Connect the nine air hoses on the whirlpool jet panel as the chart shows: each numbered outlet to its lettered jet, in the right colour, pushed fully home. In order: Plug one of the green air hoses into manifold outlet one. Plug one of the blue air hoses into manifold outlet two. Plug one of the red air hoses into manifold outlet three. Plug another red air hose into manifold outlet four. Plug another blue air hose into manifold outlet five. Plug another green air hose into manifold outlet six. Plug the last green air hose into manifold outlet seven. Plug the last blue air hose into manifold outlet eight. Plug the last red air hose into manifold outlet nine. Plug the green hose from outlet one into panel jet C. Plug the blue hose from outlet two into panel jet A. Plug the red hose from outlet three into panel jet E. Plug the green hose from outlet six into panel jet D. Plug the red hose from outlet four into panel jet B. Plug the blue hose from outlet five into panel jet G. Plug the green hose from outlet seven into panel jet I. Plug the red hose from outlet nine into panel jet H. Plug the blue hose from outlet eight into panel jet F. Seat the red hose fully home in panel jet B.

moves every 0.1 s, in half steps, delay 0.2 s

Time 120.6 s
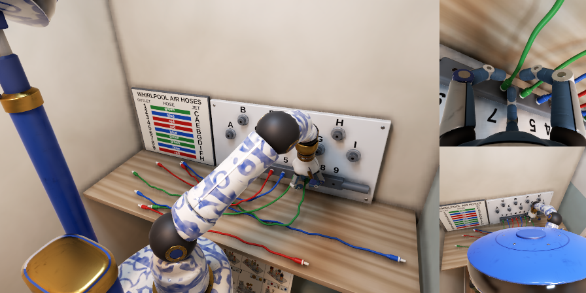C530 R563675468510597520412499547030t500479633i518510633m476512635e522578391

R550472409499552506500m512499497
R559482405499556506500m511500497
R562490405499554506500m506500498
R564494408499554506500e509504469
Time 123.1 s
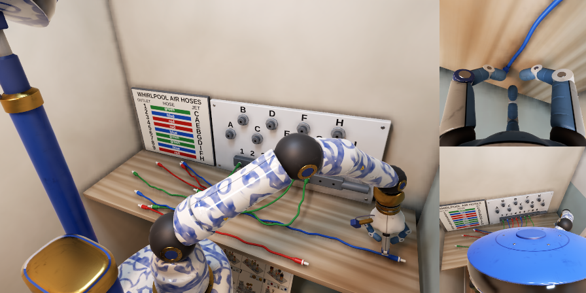C530 R608685401517598501545491589026t500479633i518510633m481511633e530585374

R500522500
hold
R498502501
R500502500
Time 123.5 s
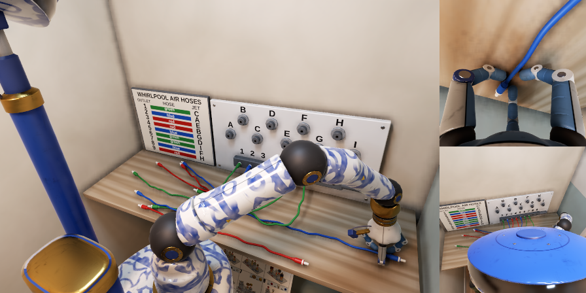C530 R608694401517599501546491588026t500479633i518510633m481511633e533589375

Rt500504500i496498500m504497500
hold
Rt500504500i496498500m505497500
Rt500504500i496498500m505498500
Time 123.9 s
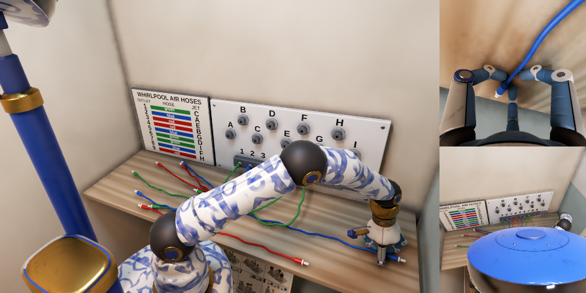C530 R607695401517599501546491588024t500480633i517510633m482510633e533589375

Ri496498500m505498500
Rt500504500i496498500m505497500
Rt500504500i496497500m505497499
Rt500505500i495497500m505497499
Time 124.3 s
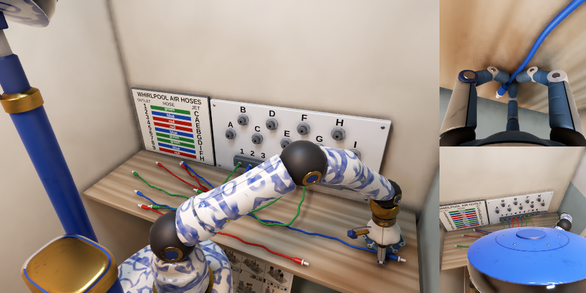C530 R607695401517599501546491588012t500485633i512507633m488507633e533589375

Rt500500499i499499500m506496499
Rt500503498i495497497m505497496
Rt500508495i490494493m511494492
Rt500512492i485491488m515492487
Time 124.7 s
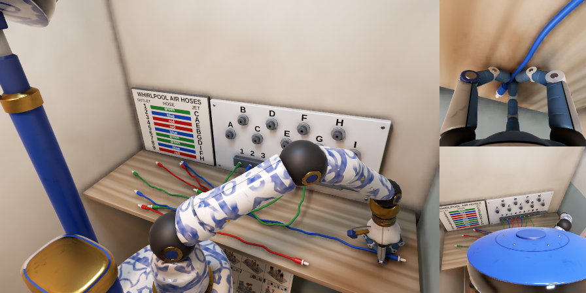C530 R607694401517598501546491588010t500486634i512507634m490506635e533589375

Rt500512492
Rt500511493
hold
hold
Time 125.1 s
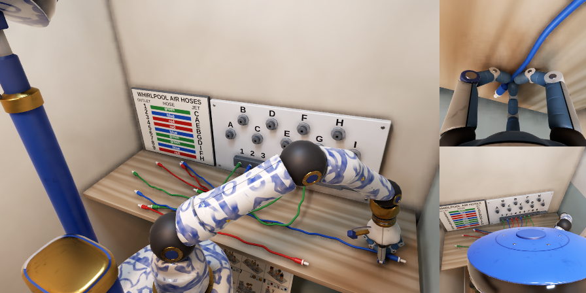C530 R607695401517598501546491588006t500488632i509506632m492506633e533589375

hold
R495486504t500507496i493495494m508494493
R490468510t500505497i494495496m507495495
R469454525t500505497
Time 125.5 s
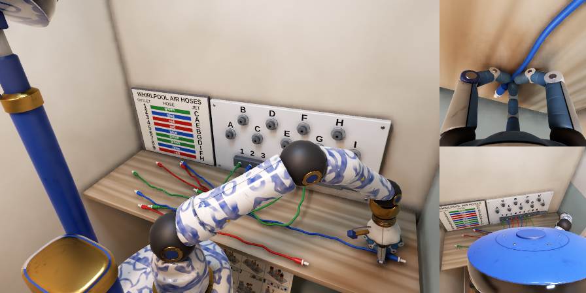C530 R607694401517599501546491588005t500488632i509506632m493506633e533589375

R446448542e463446510
R431454555t500506496i494495495m507494494
R423464564
R419472569t500507495i492494493m508494493
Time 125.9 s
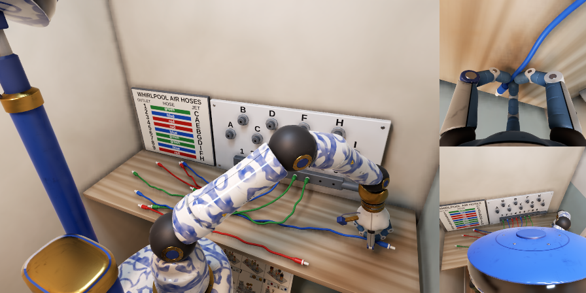C530 R599684408518598501546491588005t500488633i509506632m493506633e527580377

R423478568500494503500t500509495i491493493m509493492
R440484556500476503500t500510494i490492492m511492491
R455490543498458501500t500508495i491493493m509493492
R460492537497446502500t500507496i492494494m508494494
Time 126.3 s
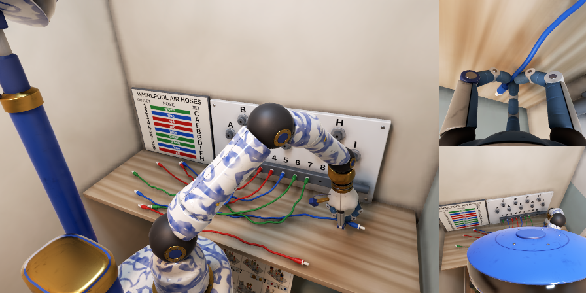C530 R582679423518598502542491590005t500488632i508507632m493506632e517570384

R464492536498442504500t500506496i494494495m506495495
R468494534500442503500t500507496i492493494m507494494
R468496534500440500500t500506496i494494495m506495495
R469494535500440500500t500507496i492493494m507494494
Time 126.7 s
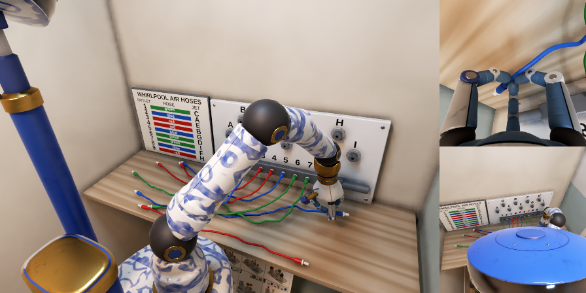C530 R574677430515599506508493599005t500488633i508507632m494505632e514568383

R471494538502442499500t500509495i491493493m509493493
R474496539502442499500t500510494i490492491m510493491
R476496542500442497500t500511493i489491490m511492490
R487496544502442496500t500512492i488490489m513491488e520518493
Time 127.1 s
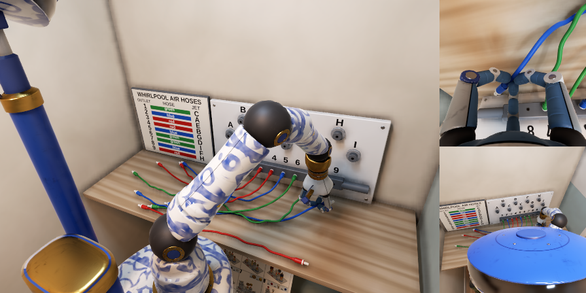C530 R566676440512598513457494590004t500488633i507507632m494505632e515568381

R497500544504442495500e527526493
R514506539504442492500e534534495
R524510537504444492500
R524512527504458495500
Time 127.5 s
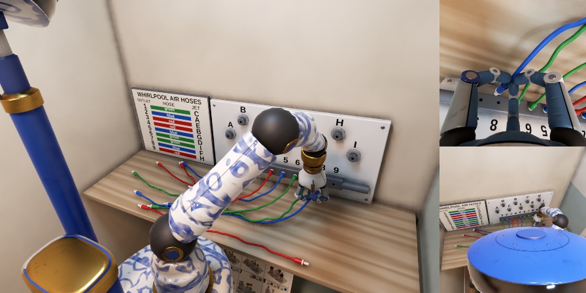C530 R564676449509598518422496562004t500488633i507507632m494505632e519572380

R519510519502474496500i488490489
R510506510t500510493i490491491m511492490
Rt500507496i494494495m507494494
Rt500506497i495494496m505495496
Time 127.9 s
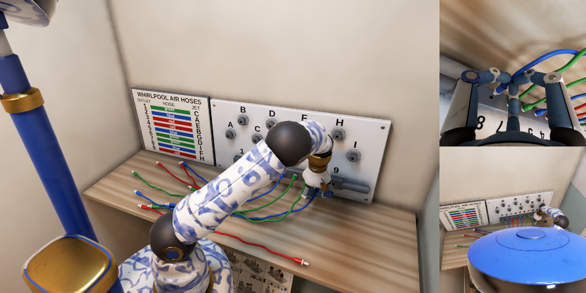C530 R569678454507597521408498539004t500488633i507507632m494505632e526579380

hold
Rm505495495
hold
R501498502500498500500
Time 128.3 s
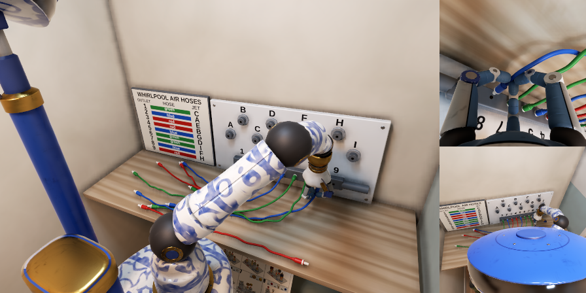C530 R569678455507597522408498539004t500488633i507507633m494505632e526580380

R503498508500496500500
R507498512500494500500
R508498514497492500500
R509498513497494500500
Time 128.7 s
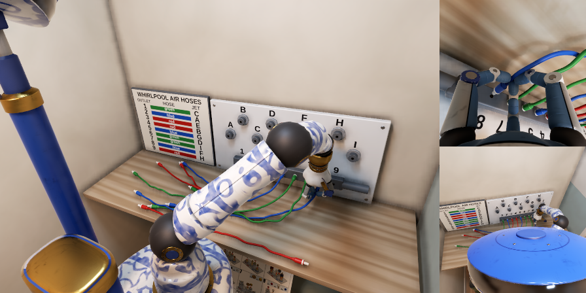C530 R569678456507597522407498537004t500488633i507508633m494505632e526580380

R506498508500496500500
hold
hold
hold
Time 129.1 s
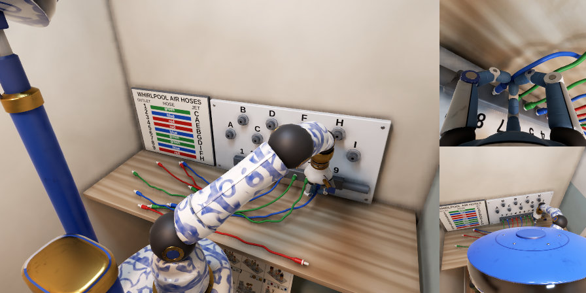C530 R571678458506598521406498533004t500488633i507508633m494505632e528583382

R498500501
R500500503500502500500
R502500506
R504500509t500507496i494493495m506495495
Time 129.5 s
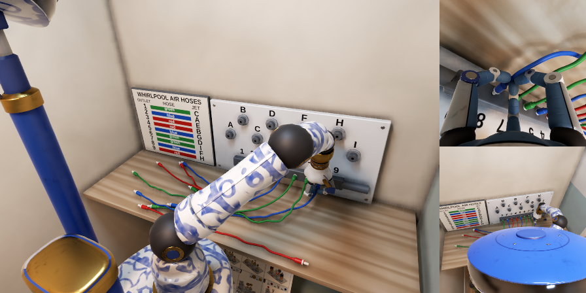C530 R571678458506598521406498533004t500488633i507508633m494505632e528583382

R505500511i495494495m505495495
R505500511
Ri493493494m507494494
R504498505t500508495i492492493m508494493
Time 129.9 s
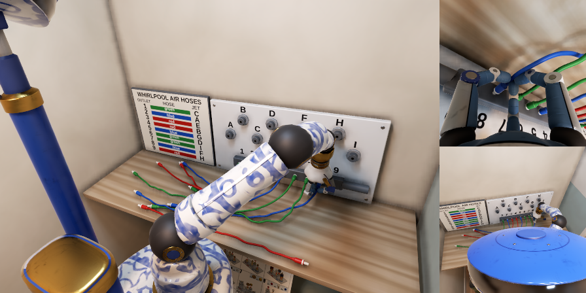C530 R572678460506598521406498534004t500488633i507508633m494505632e528584384

Rt500510494i491491492m509493492
Rt500511493i490490490m511492490
Rt500511492i488490489m512491489
R503500508t500514490i485488485m515489485
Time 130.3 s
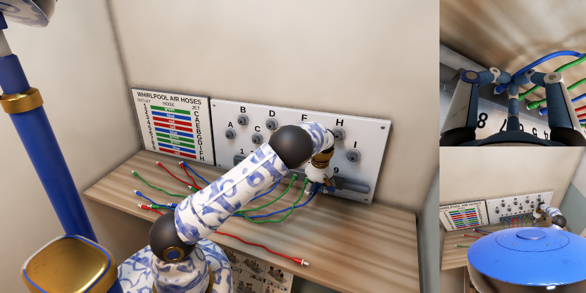C530 R572678460506598521406498534004t500488633i507508632m494505632e528584384

R506500515t500519485i479485477m521486477
R512500523t500520484i479484476m522486476
R517500530
R519498533
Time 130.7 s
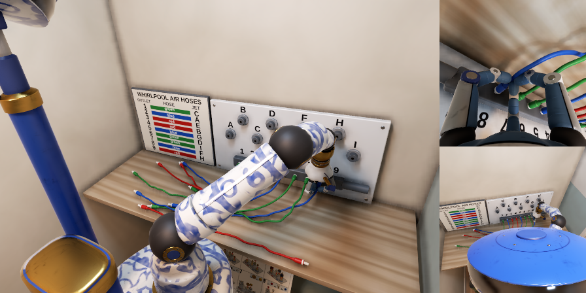C530 R573678462506598521406498534003t500489632i506508632m495505631e528585385

R517498537
R518500534i480483477
R516500533m521485477
R513500528
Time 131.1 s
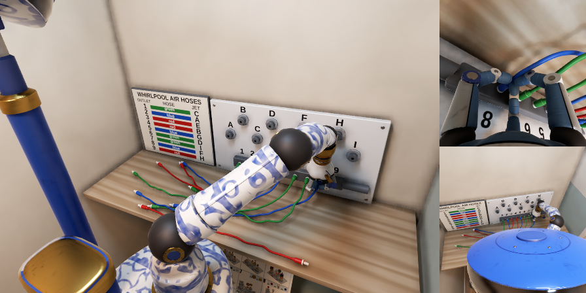C530 R574678464505598520406498534003t500490632i505509631m495506631e530588389

R506500515
R498500501
R500500503
hold
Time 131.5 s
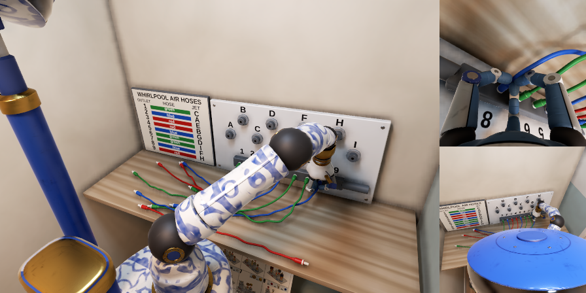C530 R574678464506598521406499534002t500490632i505509631m495506631e529588388

hold
Rt500518486i480484478m521485478
Rt500512490i486488485m514489485
Rt500499497i500497496m499497496
Rt500490500i511503500m488504501
Rt500489501i513504501m486505502
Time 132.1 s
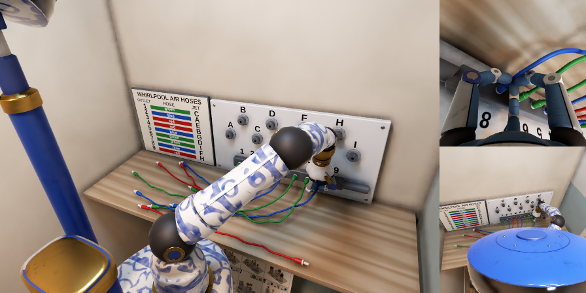C530 R574678463506598521406498534003t500490632i505509631m495506631e529586387

Rt500490502i513502502m485506503
Rt500496502i507501502m491503503
Rt500500501i502499501m491503503
Rm492502503
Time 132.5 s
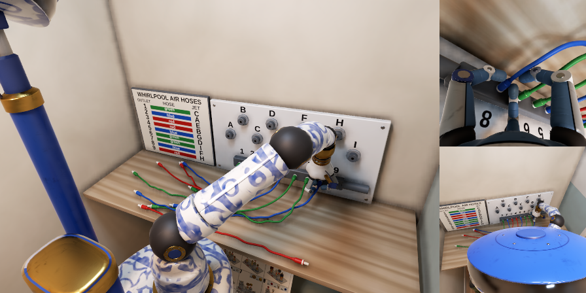C530 R574678464506598521406498534022t500479632i517511632m486510630e529587388

Rm491502503
hold
Rm491501503
hold
R500498503i501499501
R498484497498504501500m491501504
R492468486500512503500m491500503
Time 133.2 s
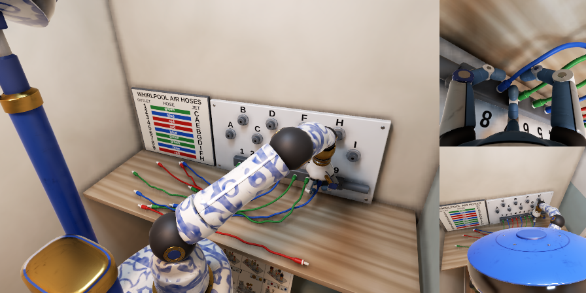C530 R574678464506597522406498533025t500479633i518511632m483511632e529587387

R481446467498528504500i501498500
R472430448496546505500i500500499m502499499
R462426431496556508500m506499498
R455432421496558508500m507500498
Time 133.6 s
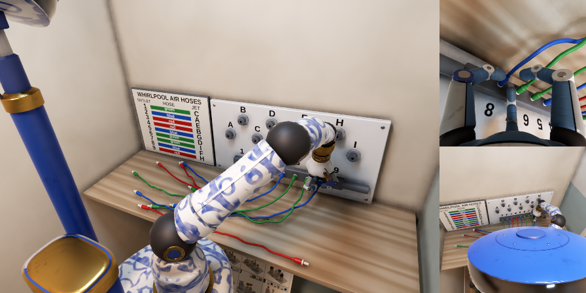C530 R572671460507598521410497543031t500479633i519510633m475511635e525580384

R449446413498558507500e424428457
R443458405498560507500m502500499
R443474401498560507500
R443486401498560507500
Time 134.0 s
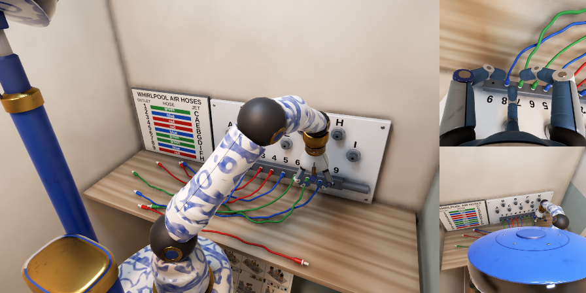C530 R563657444511598516437494577027t500479633i519510632m481511633e509562375

R440498400499560506500
R441512402498560504500
R444536407500560503500
R452556421500560503500
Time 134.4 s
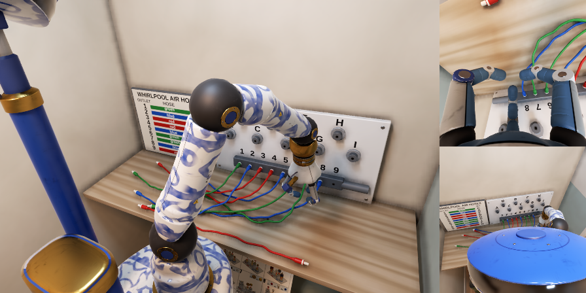C530 R550653422513599511478493597026t500479633i519510632m481511633e487550370

R466572443498560501500
R478580467500556500500
R488564484502548499500
R495540494500540497500
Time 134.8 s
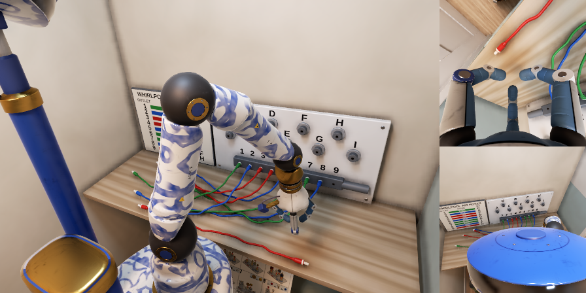C530 R540665405516599504524492597026t500479633i519510632m481511633e479548370

R497518500499522498500
hold
hold
hold
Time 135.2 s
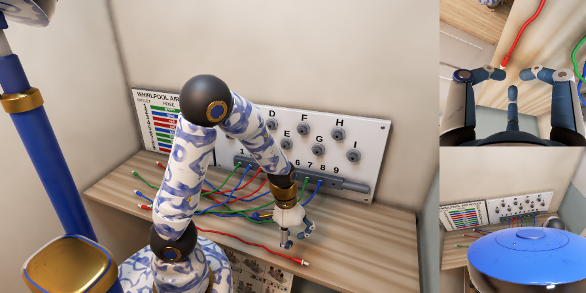C530 R538675402517598500550491586026t500479633i519510632m481511633e486550373

R497514500500498500500
R495530496500496500500
R494548495500494500500
R493562498500494500500
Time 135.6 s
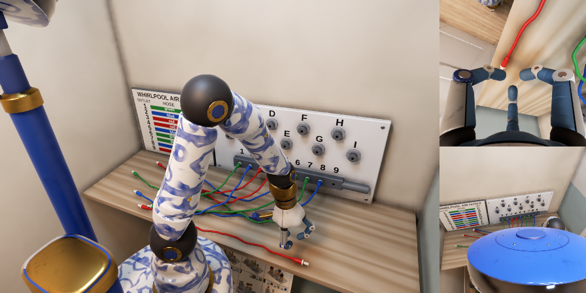C530 R538676402517598500550491586026t500479633i519510632m481511633e487550373

R496562501
R496552501500498500500
R497538500
R499522498
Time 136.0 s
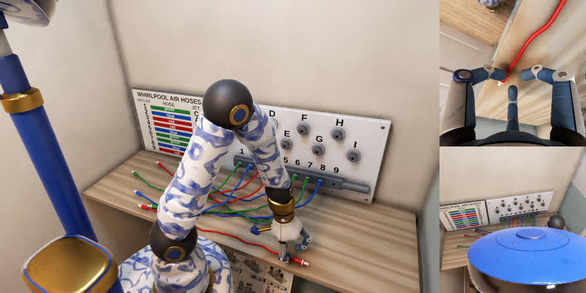C530 R537689402517599501547491588026t500479633i519510632m481511633e497555378

hold
R500500500
hold
Rt500503500i498499500m502499500
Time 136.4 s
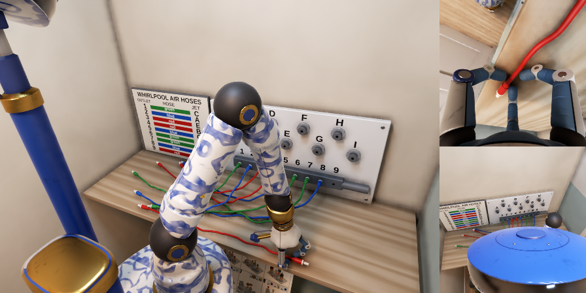C530 R537695402517599501546491588026t500479633i519510632m481511633e500558383

R500500500t500505500i496498500m504498500
Ri496498500
Rt500504500i496498500m504497500
Rt500504500i496498500m504497500
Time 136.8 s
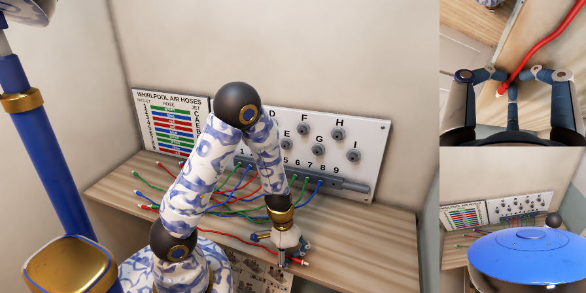C530 R537695402517599501546491588022t500482633i517510632m483510633e500558384

Rt500504500i496498500m504497500
Rt500504500i496498500m504498500
Rt500505500i495497500m505497500
Rt500506499i495497499m505497499
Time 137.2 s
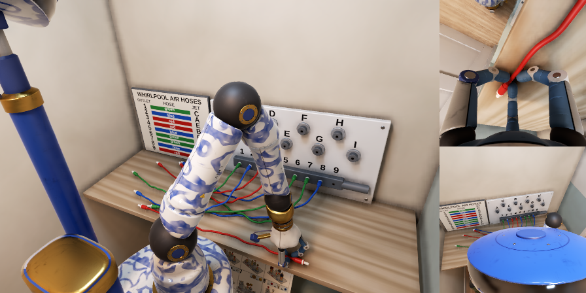C530 R537695402517599501546491588013t500486633i513508633m487507633e500558384

Rt500501499i499499499m506497499
Rt500504497i495497497m504497497
Rt500508495i490494493m509494493
Rt500512492i485491489m514492488
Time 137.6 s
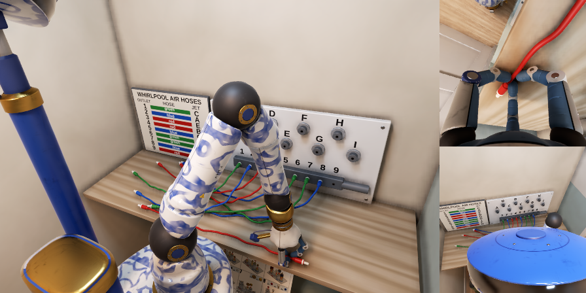C530 R536695402517599501546491588010t500488635i513508634m489507635e500558383

Rt500513491i484491488m515491487
Rt500510492i487492490m513492489
Rt500507495i491495494m509494493
Rt500506496i493495495m508495494
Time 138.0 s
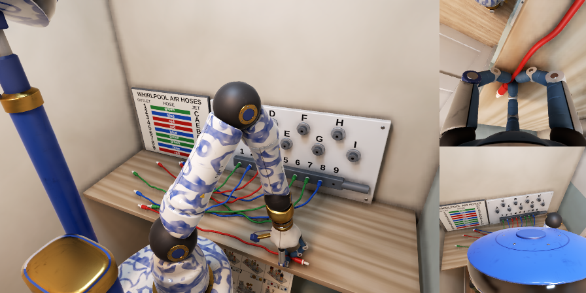C530 R537695402517599501546491588008t500489633i511507633m490506634e500558384

hold
hold
hold
R501484502
R505464504500496500500
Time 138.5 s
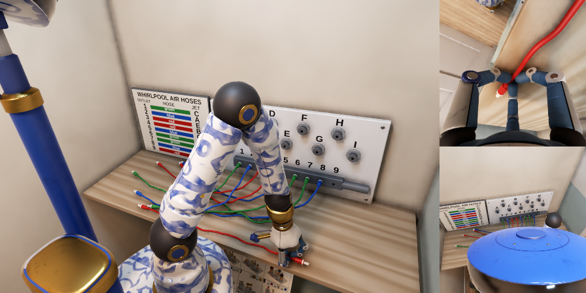C530 R537695402517599501546491588008t500489633i510507633m490506634e500558384

R510440507500480500500
R519422516498462501500t500508495i492494494m510494493
R532412526498450501500t500509494i490493492m511493491e470482438
R543414535500442503500t500510493i489492491m512492490e485492452
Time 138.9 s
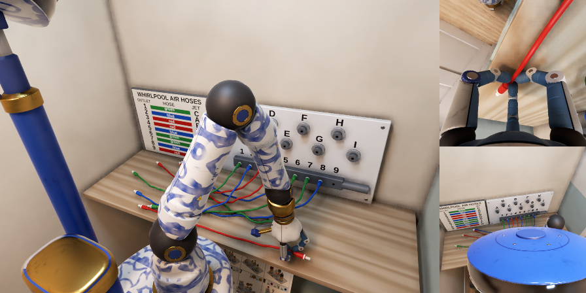C530 R538687403517598502540491591008t500489633i510507633m490506634e496554376

R555424544500440503500t500511493i488492491m514492489e506504468
R563438556498440501500t500512492i487491489m515491488e533516478
R572458564500440500500i486491489m516490487
R575478569502440499500
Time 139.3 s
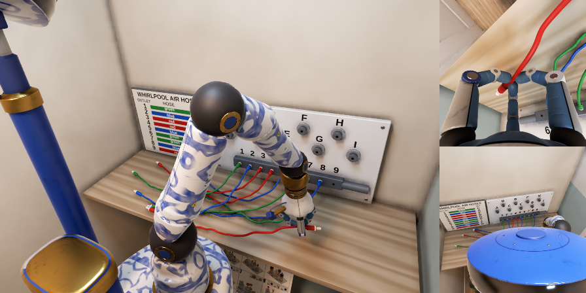C530 R547668410515599507500493600007t500489633i510507632m490506634e492552366

R573502573502440496500
R570522575501440494500
R564538574502442493500
R557548572502442493500
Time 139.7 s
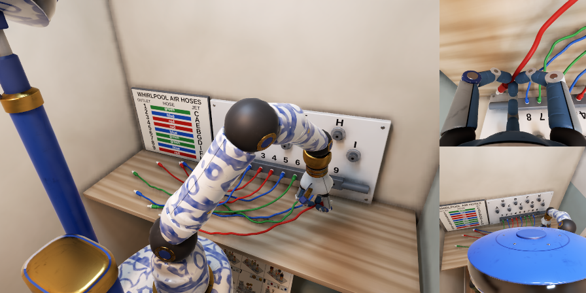C530 R562663425511599512456494589007t500489633i510507632m490506634e508561364

R549552571504442492500
R542552568504442492500
R529538550503450490500
R516524533503462490500
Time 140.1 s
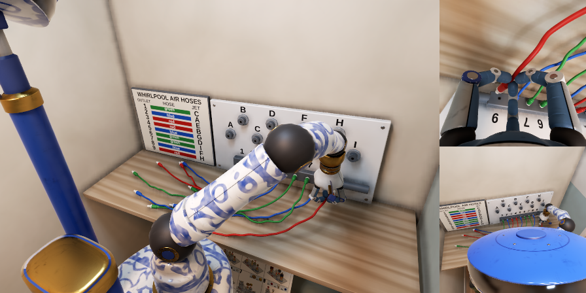C530 R575672441508598518421495561007t500489633i509507632m490506634e526578370

R506512515504478495500t500512491
Rt500511493i489491491m514492489
Rt500507495i493494494m510494492
Rt500506496i494494496m508495494
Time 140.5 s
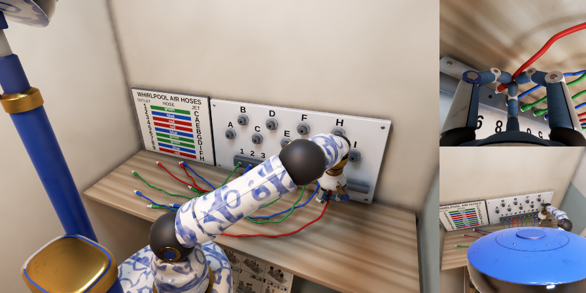C530 R579678449506597522407498536007t500489633i509507632m490506634e532588374

hold
hold
hold
hold
